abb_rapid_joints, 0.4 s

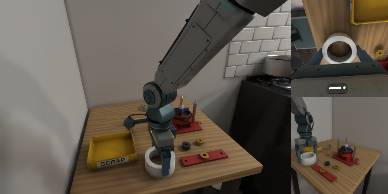R joints 23 26 36 123 -25 39 -60, 467 50 34, 0 0 -100, 100 1 0, 95. Torso joints 454. Camera 123 159 407, 90 -18 -41, -22 -98 -4
MoveAbsJ [23.3,26.5,36.1,122.6,-25.3,38.5,-60.0], vmax, fine, tool0;
g_MoveTo 95.3;
Set_torso [453.5];

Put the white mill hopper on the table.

MoveAbsJ [23.1,26.7,35.9,122.7,-25.6,38.2,-59.8], vmax, fine, tool0;
g_MoveTo 110.0;
